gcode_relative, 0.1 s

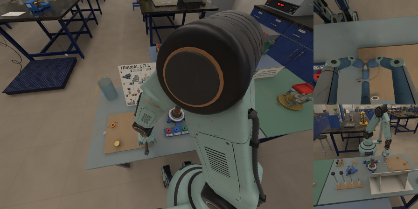R 236 224 28, 0 1 -100, 57 82 0, 11, tips 0 -15 131, 12 7 131, -11 6 131. Base. Camera 44 199 683, 56 -9 -82, -16 -99 0

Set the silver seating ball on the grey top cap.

G91 G1 X7.9 Y-12.2 Z15.9 A0.0 B0.0 C0.0 S0.0
